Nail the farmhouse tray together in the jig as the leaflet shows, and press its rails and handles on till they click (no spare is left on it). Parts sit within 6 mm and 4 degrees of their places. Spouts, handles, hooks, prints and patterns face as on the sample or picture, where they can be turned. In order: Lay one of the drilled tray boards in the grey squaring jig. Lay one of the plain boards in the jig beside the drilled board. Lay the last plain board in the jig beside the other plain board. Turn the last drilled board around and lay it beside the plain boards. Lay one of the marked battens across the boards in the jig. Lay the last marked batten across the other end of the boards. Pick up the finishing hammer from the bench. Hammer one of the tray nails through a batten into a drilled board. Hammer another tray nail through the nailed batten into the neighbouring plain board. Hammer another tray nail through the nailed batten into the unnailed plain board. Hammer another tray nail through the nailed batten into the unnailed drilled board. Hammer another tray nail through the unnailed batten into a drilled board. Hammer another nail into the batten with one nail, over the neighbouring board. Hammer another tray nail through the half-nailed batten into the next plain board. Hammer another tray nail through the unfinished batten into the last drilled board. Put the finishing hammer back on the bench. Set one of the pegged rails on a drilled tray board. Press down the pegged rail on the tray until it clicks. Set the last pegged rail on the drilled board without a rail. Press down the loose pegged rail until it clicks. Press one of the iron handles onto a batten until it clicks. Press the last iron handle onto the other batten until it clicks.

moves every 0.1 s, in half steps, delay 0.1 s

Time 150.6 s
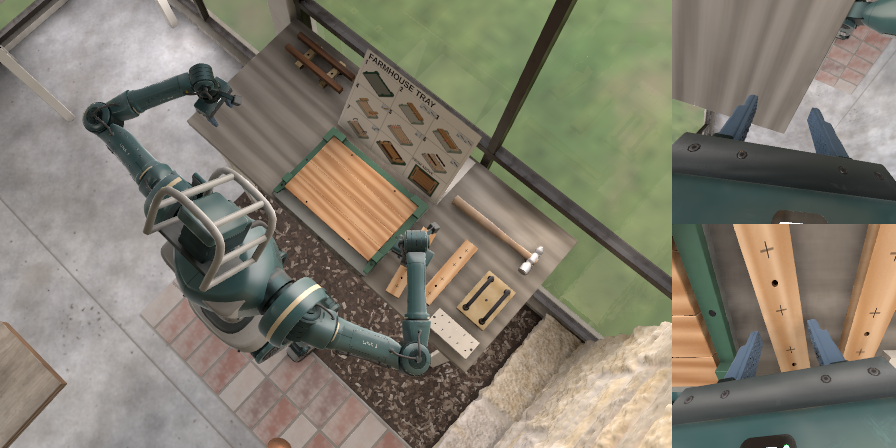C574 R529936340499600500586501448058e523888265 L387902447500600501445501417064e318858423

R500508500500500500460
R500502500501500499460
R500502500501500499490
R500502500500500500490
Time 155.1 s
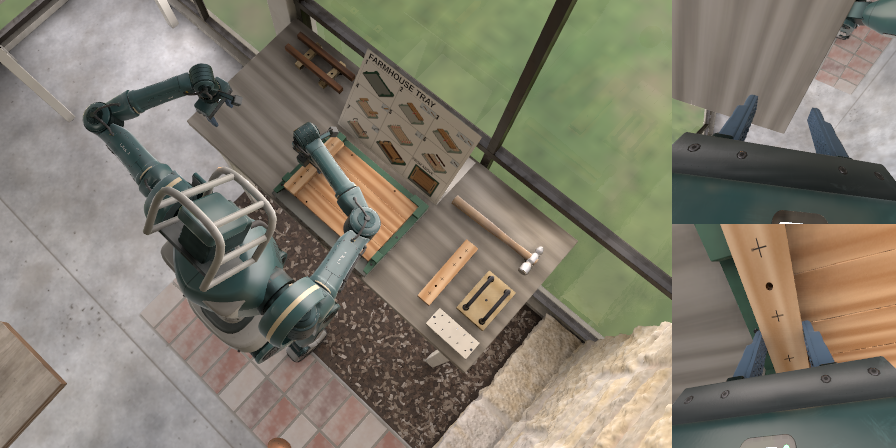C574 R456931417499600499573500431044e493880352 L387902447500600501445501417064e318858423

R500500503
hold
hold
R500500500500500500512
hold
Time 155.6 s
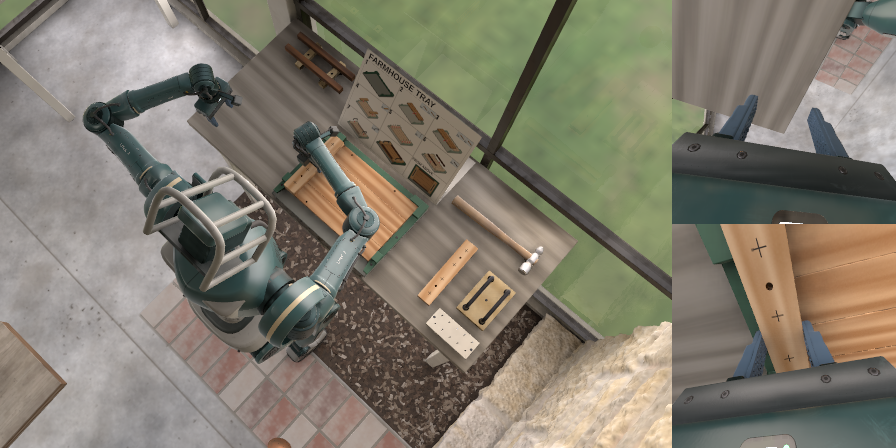C574 R456931417498600499573500431045e492880352 L387902447500600501445501417064e318858423

hold
R500500500
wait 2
R504468496
R513440490500500500503
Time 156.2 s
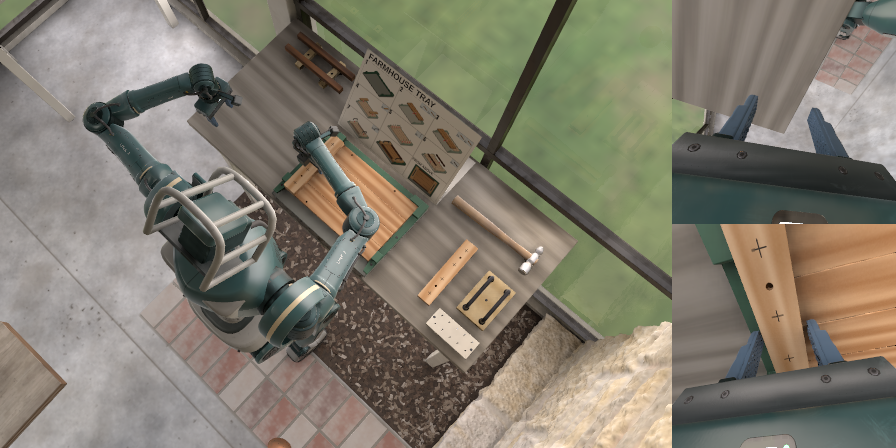C574 R456931417499600499573500431056e492880352 L387902447500600501445501417064e318858423

R541450467
R565476444
R580492433
R580500430
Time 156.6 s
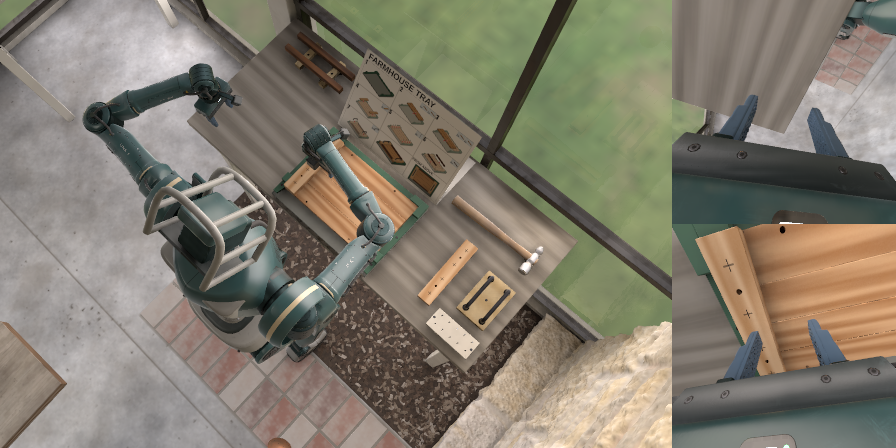C574 R464922410499600499573500431059e502877347 L387902447500600501445501417064e318858423

R580502430e563514424
R581502432
R581504432
R581502432
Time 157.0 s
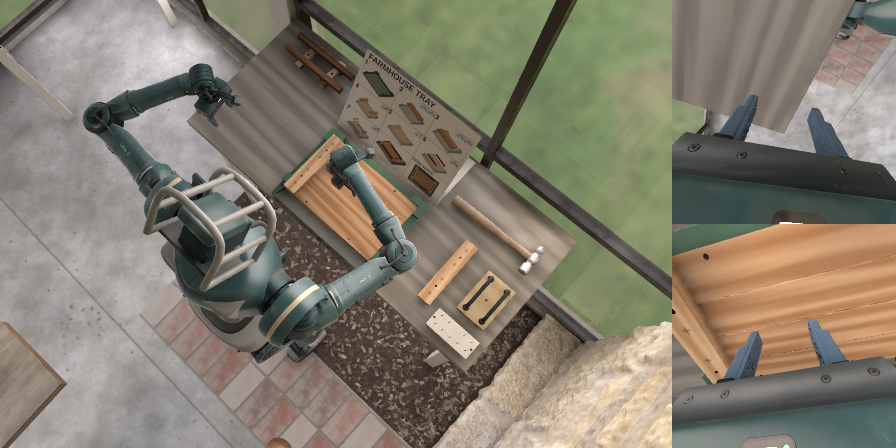C574 R484922393499600500573501431059e517879330 L387902447500600501445501417064e318858423

R583502430
R581502432
R581502432
R580502430
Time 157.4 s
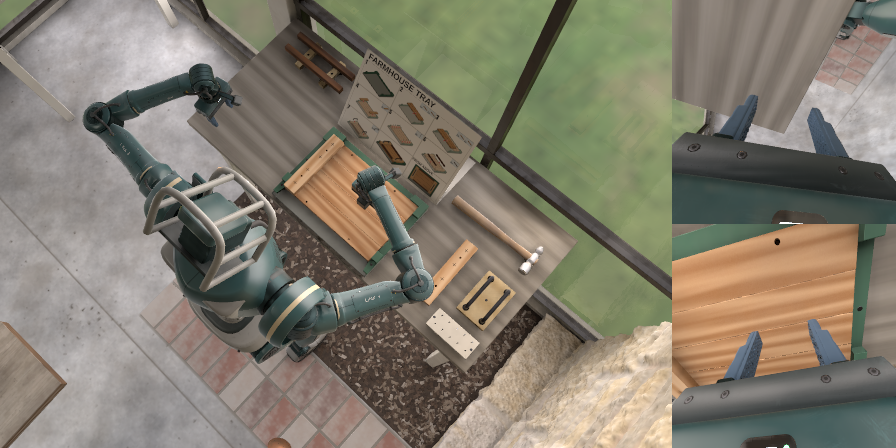C574 R502922378499600500573501431059e526879311 L387902447500600501445501417064e318858423

R581504429
R581502432500498500500
R581502432
R581502432
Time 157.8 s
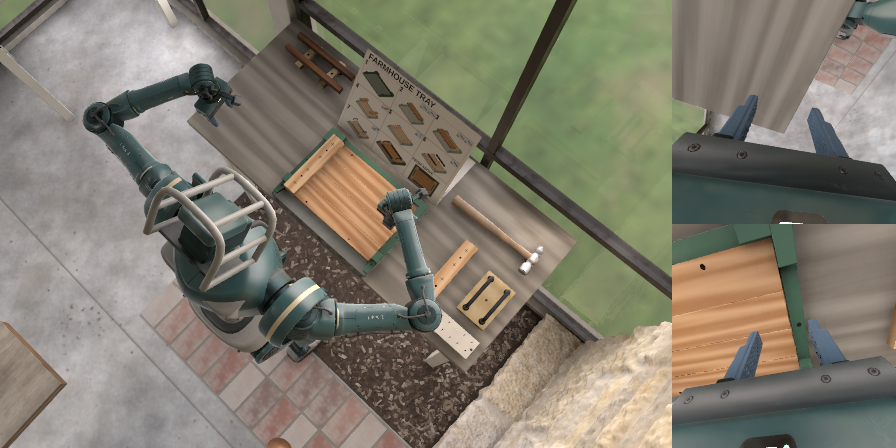C574 R520923363499600500573501432059e530876291 L387902447500600501445501417064e318858423

R581502432
R581502432
R580502430
R580504430
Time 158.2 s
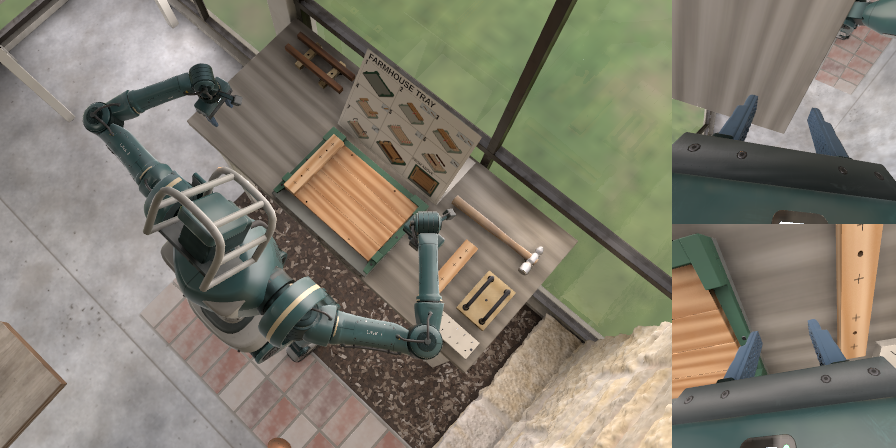C574 R538923348499600501573501432059e530873275 L387902447500600501445501417064e318858423

R581506432
R575514437
R551532458
R528546477
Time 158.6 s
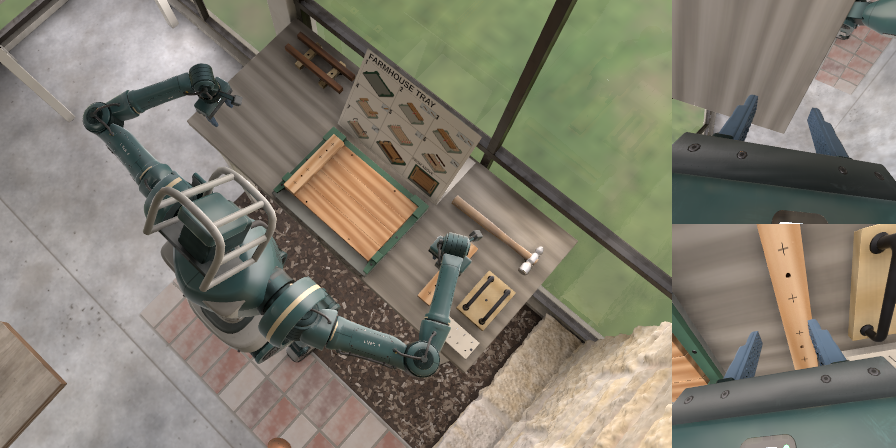C574 R554925333499600501573501432059e527871264 L387902447500600501445501417064e318858423

R510532490
R503512497
hold
R499500501
hold
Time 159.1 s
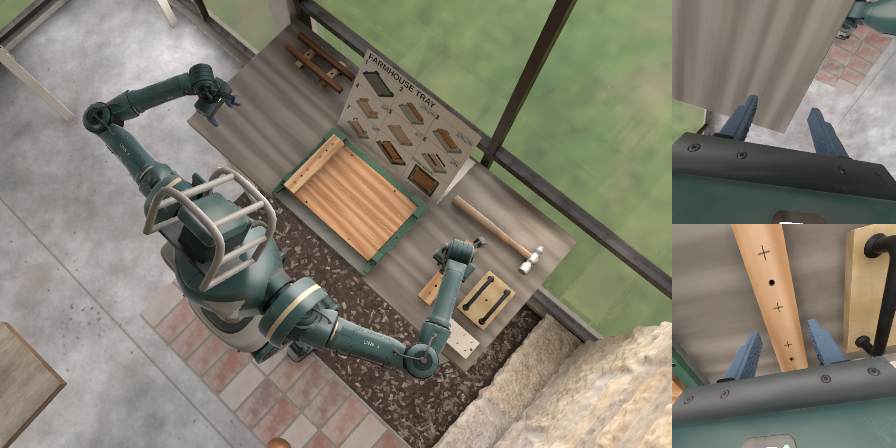C574 R557931332499600501573501432059e527872263 L387902447500600501445501417064e318858423

hold
R500516500500498500500
R500532500
R500536500
